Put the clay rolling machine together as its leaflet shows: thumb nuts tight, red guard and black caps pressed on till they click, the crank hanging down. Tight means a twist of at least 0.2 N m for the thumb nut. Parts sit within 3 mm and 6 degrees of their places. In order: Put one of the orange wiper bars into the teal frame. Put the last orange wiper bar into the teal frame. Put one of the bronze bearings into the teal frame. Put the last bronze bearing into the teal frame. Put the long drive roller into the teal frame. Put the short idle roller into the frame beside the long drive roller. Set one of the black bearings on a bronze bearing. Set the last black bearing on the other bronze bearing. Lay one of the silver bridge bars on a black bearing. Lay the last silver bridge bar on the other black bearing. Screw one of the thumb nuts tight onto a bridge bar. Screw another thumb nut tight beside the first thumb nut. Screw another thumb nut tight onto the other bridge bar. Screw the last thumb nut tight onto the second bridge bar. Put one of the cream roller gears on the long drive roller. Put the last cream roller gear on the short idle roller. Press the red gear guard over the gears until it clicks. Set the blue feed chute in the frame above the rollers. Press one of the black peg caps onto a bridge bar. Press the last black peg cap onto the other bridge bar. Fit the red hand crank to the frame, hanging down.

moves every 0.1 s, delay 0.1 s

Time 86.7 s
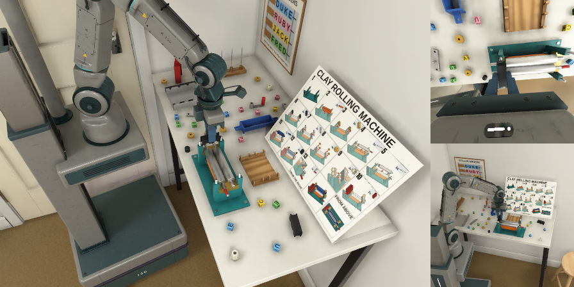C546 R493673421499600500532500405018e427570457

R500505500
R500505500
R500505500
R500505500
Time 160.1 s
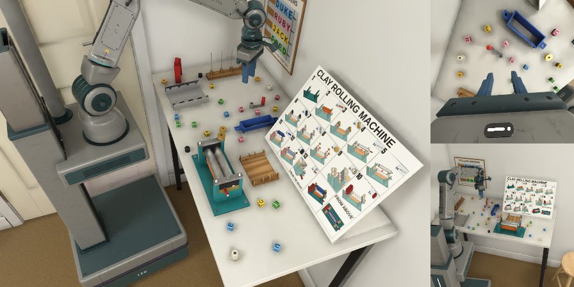C546 R527670495499600499453499412040e445583489

R515500543500457500500e516514511
R516500543501457500500e517516510
R516501543501458500500
R515506541500458500500
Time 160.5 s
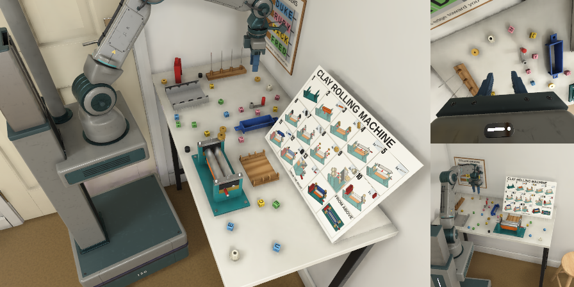C546 R534669514499600499516499401040e452589494

R514511537500458499500
R511519529501458499500
R508526522501458500500
R506531516500461500500
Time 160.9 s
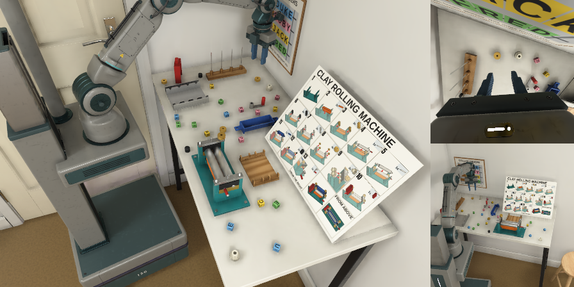C546 R540674530500600499571500429040e460598498

R504532511500467500500
R502527507500480500500
R501519502
R500509501
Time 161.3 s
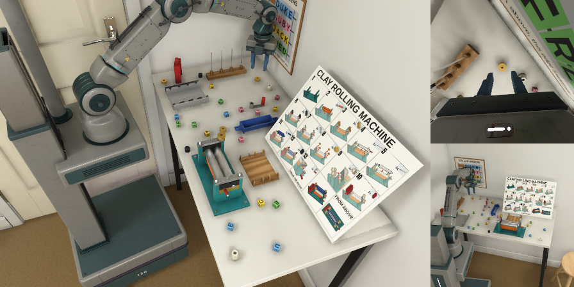C546 R542687535499600499595500469040e465605500

R499502500
hold
hold
R500508500
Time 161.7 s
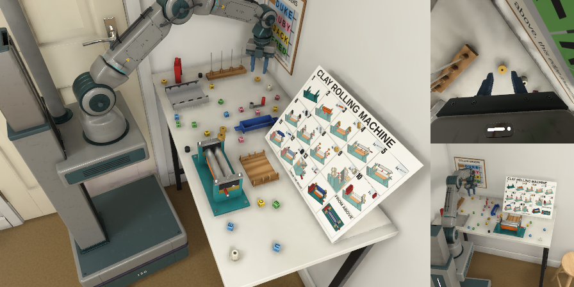C546 R541690535499600499595500470040e466605500

R500516500
R500520500
R500519500
R500515500
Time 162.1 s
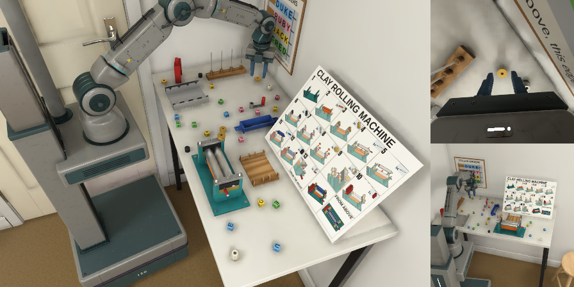C546 R541696535499600499595500470040e467607501

R500511500
R500506500
hold
hold
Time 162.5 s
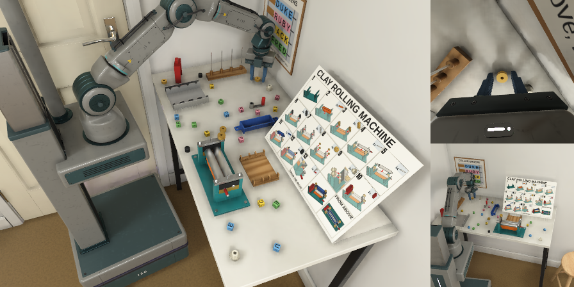C546 R542700535499600499595500470040e468609501

R500500500500499499460
hold
R500500500500500500500
hold
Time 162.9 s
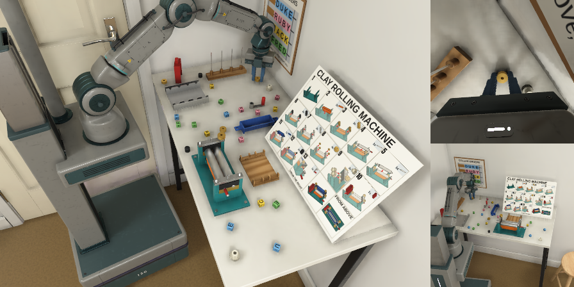C546 R541700535500600499596499471024e467609501

hold
hold
R500490499
R499479498
R497466494500499500500
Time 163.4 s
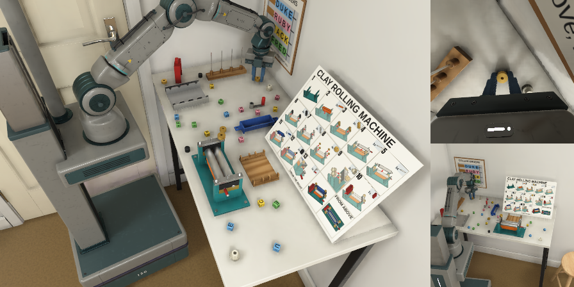C546 R542699535500600499595500470024e467608501

R494457488
R490451479500499500500
R486450472500498500500
R482459462500498500500
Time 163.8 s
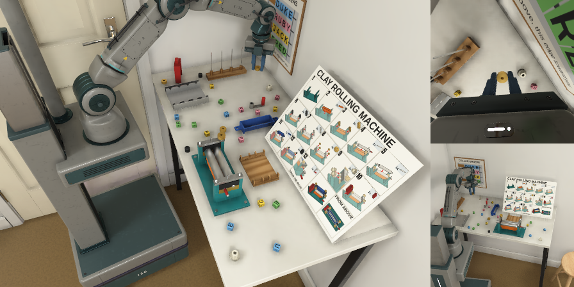C546 R539682530500600499596500471024e462599496

R477472452
R474484446500499501500
R473490444500498501500
R473495444
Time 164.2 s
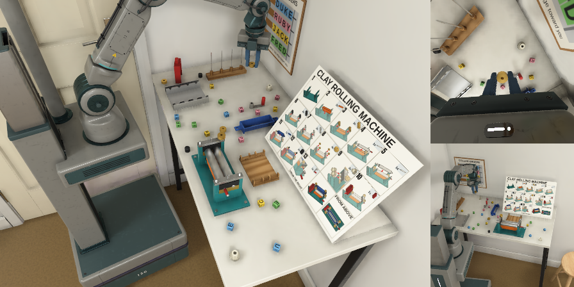C546 R530669511500600500596500473024e450584484

R473498444500499500500
R473500444499499500500
R473500444499499500500
R473500444500499501500
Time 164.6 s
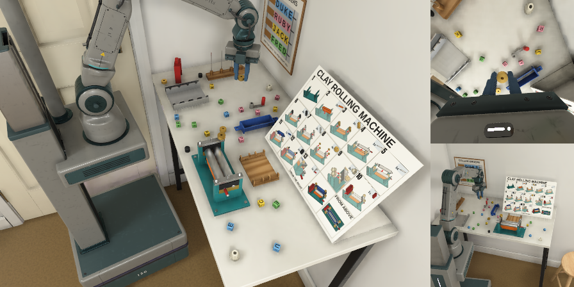C546 R518668487500600500597500476024e438575472

R473500444500498501500
R473500444
R473499444499499500500
R472499444500499500500
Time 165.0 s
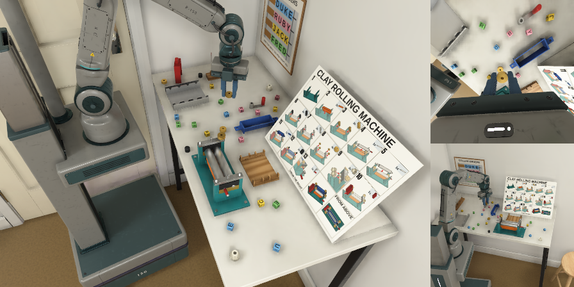C546 R507668462500600500597500478024e428570464

R472500443500499500500
R473500443499499500500
R474500445499498501500
R475500448
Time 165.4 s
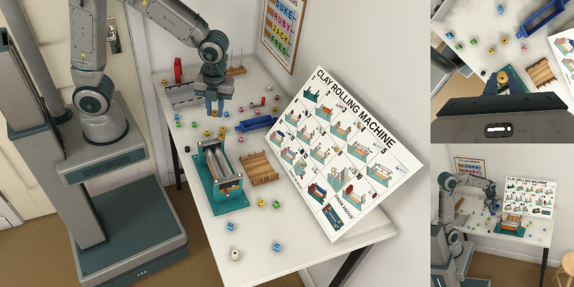C546 R495668438500600500598500479024e420568458

R477501453500499500500
R485506469
R493511486
R498509496
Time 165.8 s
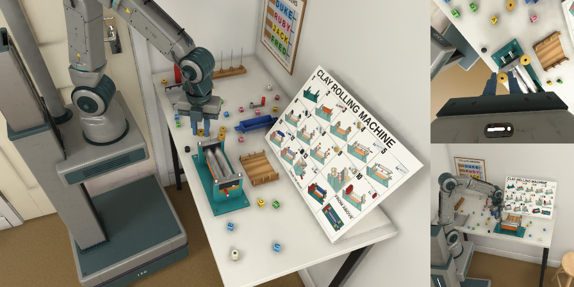C546 R486669419500600501598500481024e418567455

R500503499
hold
R501500501
hold
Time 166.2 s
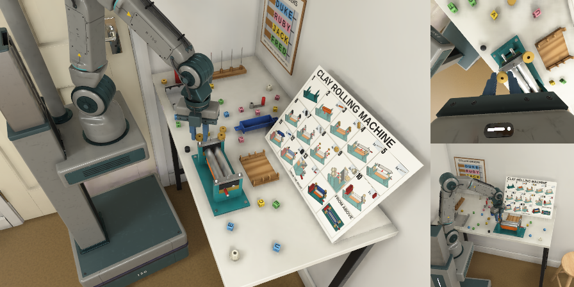C546 R485671418500600501598500481024e419568454

hold
R500501500
R500503500
R500505500
R500505500
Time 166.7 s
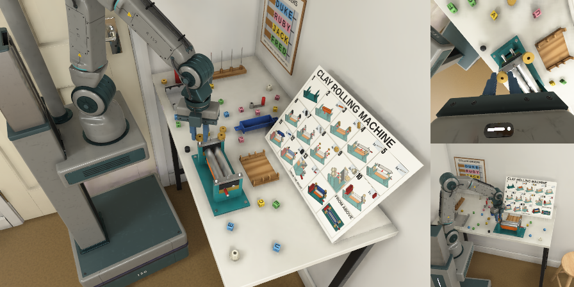C546 R485672418500600501598500481024e419568454

R500505500
R500506501
R500505501
R500502500
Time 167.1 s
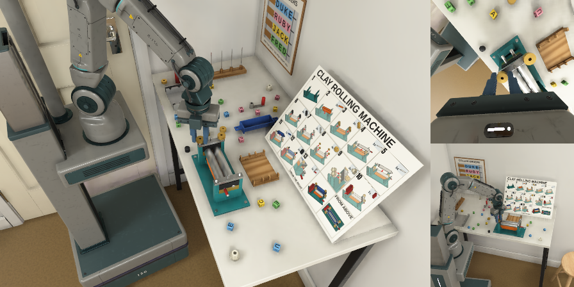C546 R485674418500600501598500481024e421568454

R500500500
hold
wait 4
R500500500500516500500
R500500500500534500500
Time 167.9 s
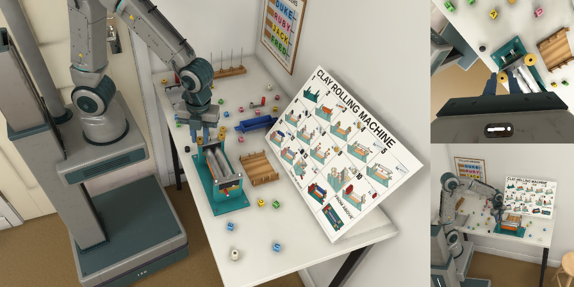C546 R485674418500600500598500479024e421568454

R500500500500547500500
R500500500500554500500
R500500500500556500500
R500501500500557500500
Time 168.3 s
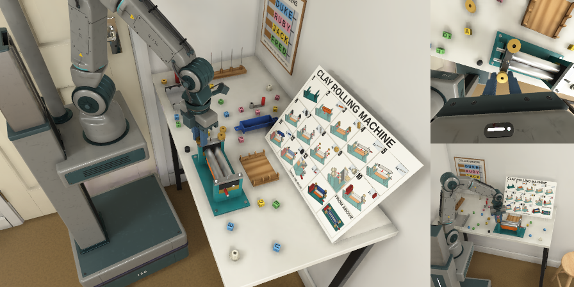C546 R485674418500600500559500419024e421568455

R500501500500557500500
R500501500500557500500
R500501500500558500500
R500501500501558500500
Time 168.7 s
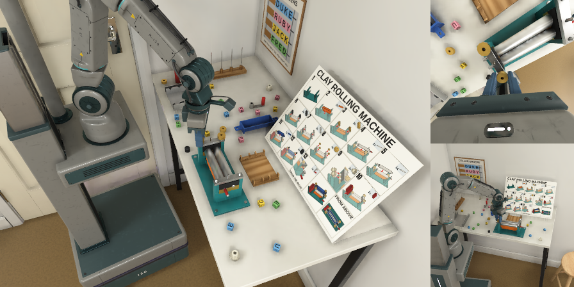C546 R485674418500600500479499402024e422568456

R500501500501557500500
R500501500500557500500
R500501500500558500500
R500501501500558500500
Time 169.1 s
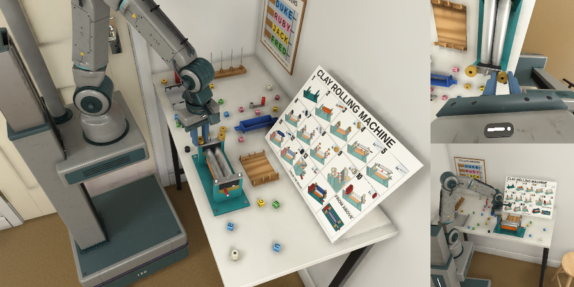C546 R485674418499600500412499452024e423568457

R500501501500557500500
R500501501501557500500
R500501501501557500500
R500501501500557500500
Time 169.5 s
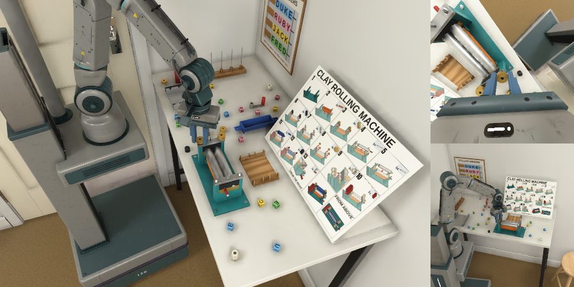C546 R485674418499600500406499535024e424569459

R500501501500558500500
R500501501500556500500
R500501501500548500500
R500501501500535500514
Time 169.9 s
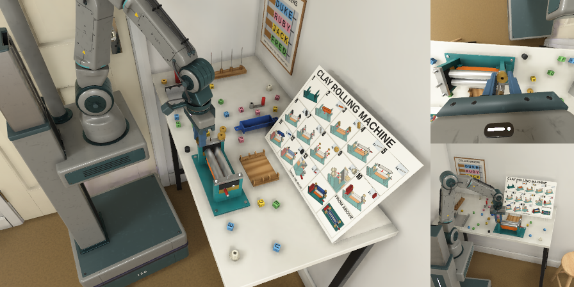C546 R485675418499600500462499593024e425569461

R500501500500505500509
R500500500500476500500
R500499500500457500500
R500500500500448500500
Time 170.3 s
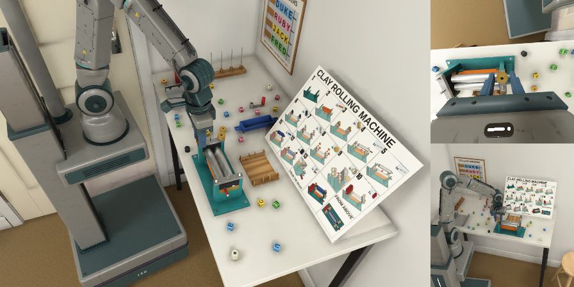C546 R485675419499600500458499591033e425569462

R500500500500445500500
R500500500500444500500
R500500500500444500500
R500500500500444500500
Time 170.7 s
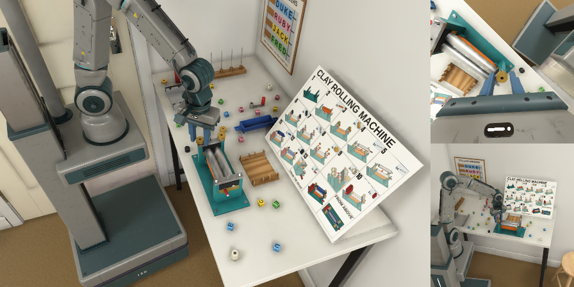C546 R485675419499600500405499531033e424569459

R500500500500445500500
R500500500500445500500
R500500500500445500500
R500500500500444500500
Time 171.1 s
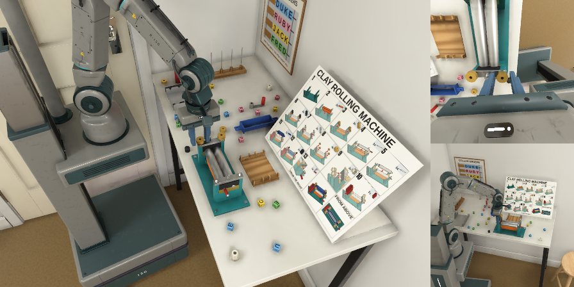C546 R485675419499600500413499451033e423568458

R500500500500444500500
R500500499500445500500
R500499499500445500500
R501499500500444500500
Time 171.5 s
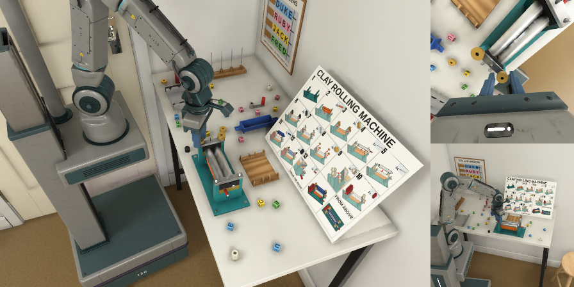C546 R485675418500600500477500403033e422568456

R501500501500444500500
R500500500500445500500
R499500500499445500500
R500500500499445500500
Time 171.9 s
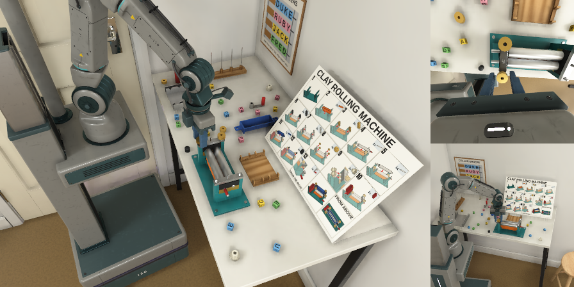C546 R485675418499600500556501417033e421568455

R500500500500445500500
R500500500500446500500
R500500500500453500500
R500500501500464500467
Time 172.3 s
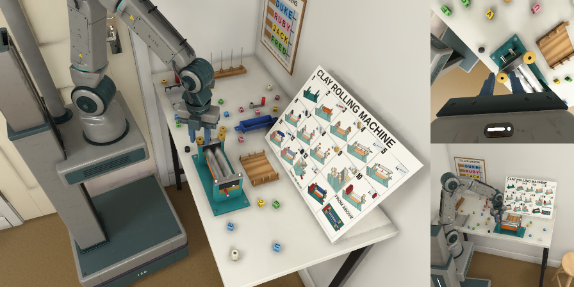C546 R485675418500600500599500483033e421568454

R500500500500480500500
hold
R500500500500499500500
R500500500500503500500
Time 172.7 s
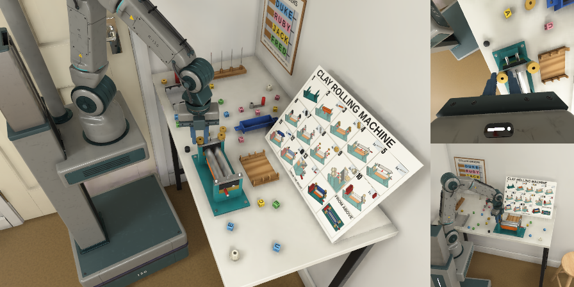C546 R485675419499600500600501508024e421568454

R500500500500516500500
R500500500500532500500
R500500500500545500500
R500500500500552500500
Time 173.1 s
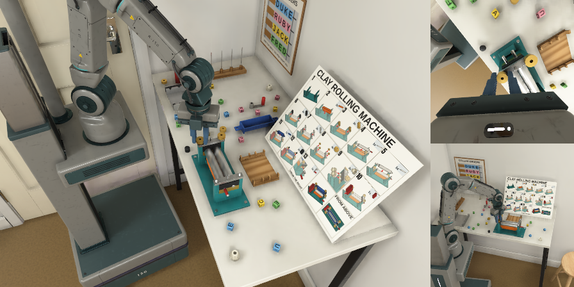C546 R485675419499600500597501476024e421568454

R500500500500554500500
R500500500500555500500
R500500500500556500500
R500500500500556500500
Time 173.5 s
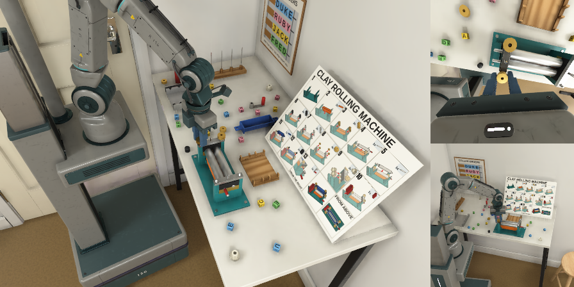C546 R485675418499600500550500413024e421568455

R499500500500555500500
R499500500500555500500
R499500500500556500500
R499500500500556500500
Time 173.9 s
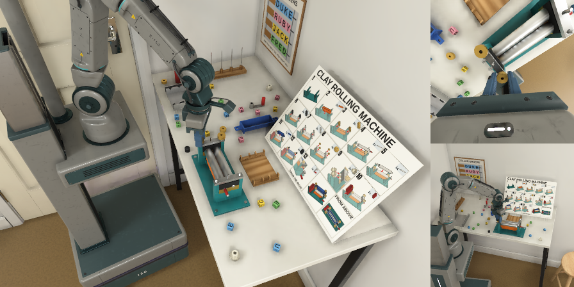C546 R485675418499600500470499405024e422568456

R499500500500555500500
R499500501500555500500
R499500501500556500500
R500500501500556500500
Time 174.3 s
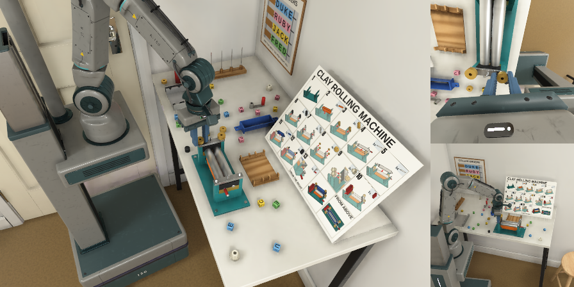C546 R485675418499600500409499458024e423568457

R500500501500555500500
R500500501500555500500e504501507
R500500501500556500500
R500500501500556500500
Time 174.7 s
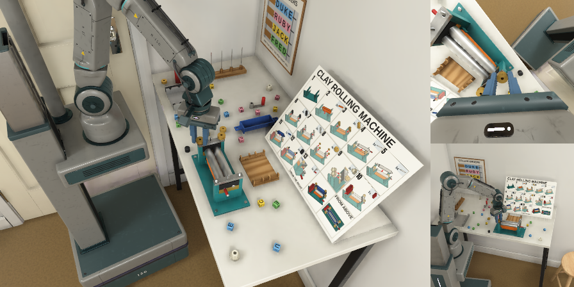C546 R485675418499600500408499538024e424569459

R500500501500555500500
R500500501500554500500
R500500501500546500500
R501500501500536500500
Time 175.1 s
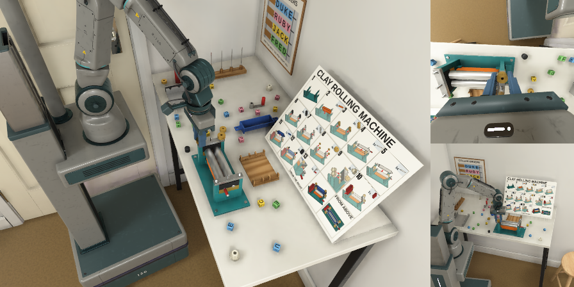C546 R485675418499600500463499593024e425569462

R501500501500520500500
R501500501500507499500
hold
hold
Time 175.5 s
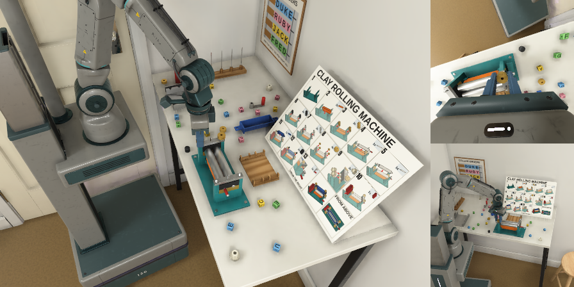C546 R485675418499600500488500599024e426569463

R501500500500483500515
R501500500500466500509
R500500500500454500500
R499500500500448500500
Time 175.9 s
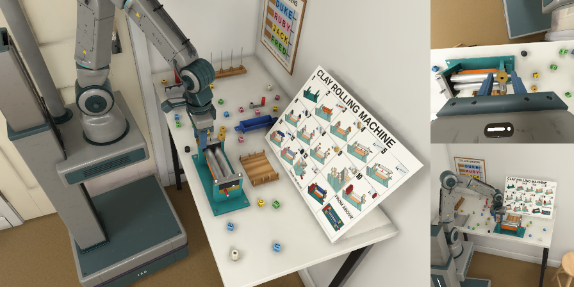C546 R485675419499600500457499590032e426569462

R500500500500445500500
R500500500500445500500
R500500500500445500500
R500500500500444500500
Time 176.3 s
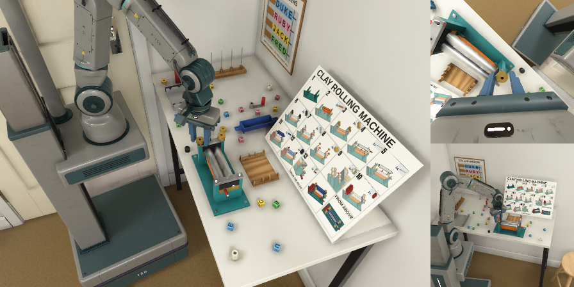C546 R485675419499600500405499531033e424569459

R500500499500444500500
R500500499500445500500
R500500500500445500500
R500500501500444500500
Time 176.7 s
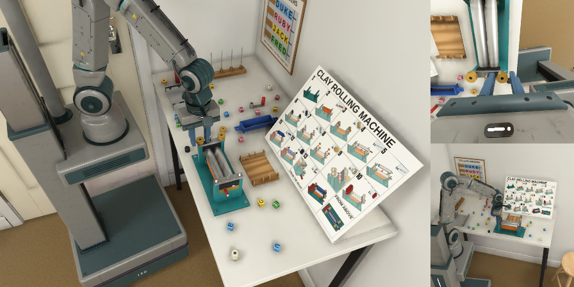C546 R485675418499600500413499451033e423568458

R500500500500444500500
R500500500500445500500
R500499500500445500500
R500499500500445500500
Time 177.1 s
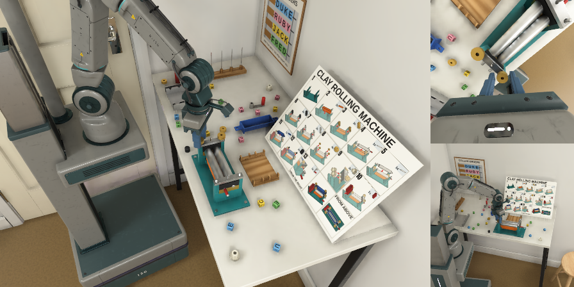C546 R485675419500600500477500403033e422568456

R500500500500445500500
R500500500500444500500
R500500500499444500500
R500500500499445500500
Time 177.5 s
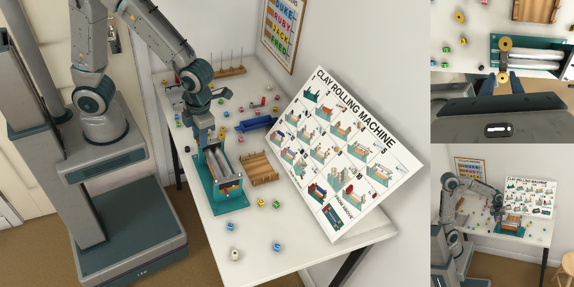C546 R485675418500600500556500417033e421568455

R500500500500445500500
R500500500500446500500
R500500500500454500500
R500500500500464500467
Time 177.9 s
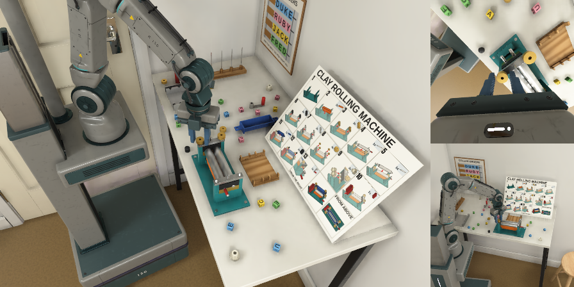C546 R485675418500600500599500483033e421568454

R500500500500479500500
R500500500
hold
R500500500500503500500
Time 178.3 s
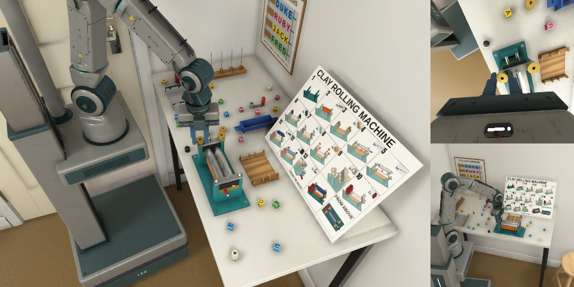C546 R485675418500600500600500509024e421568453

R500500500500516500500
R500500500500532500500
R500500500500545500500
R500500500500552500500
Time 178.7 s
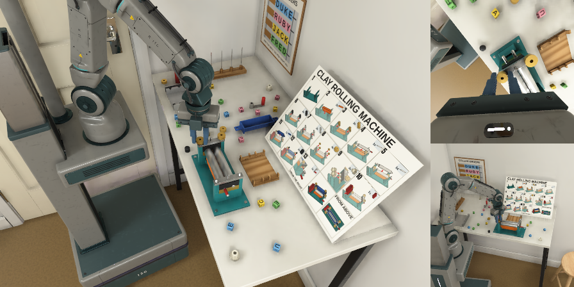C546 R485675418500600500597500476024e421568454

R500500500500555500500
R500500500500555500500
R500500500500555500500
R500500500500556500500
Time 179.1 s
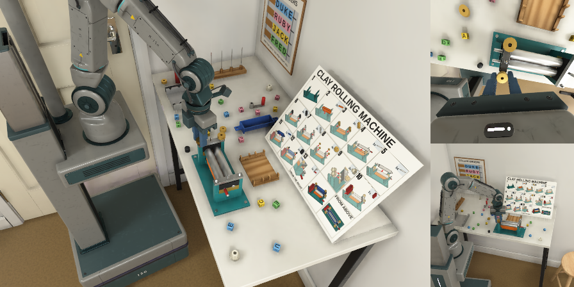C546 R485675418499600500550500413024e421568455

R500500500500556500500
R500500500500555500500
R500500500500555500500
R500500500500556500500
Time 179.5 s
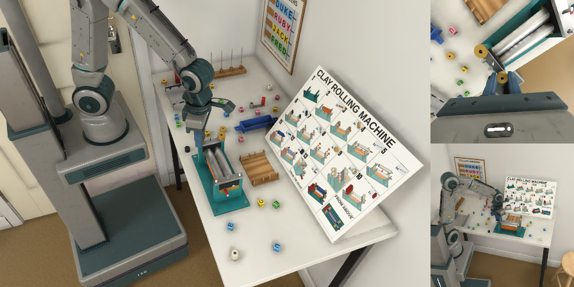C546 R485675418499600500470499405024e422568456

R500500500500556500500
R500500500500555500500
R500500500500555500500
R500500501500556500500
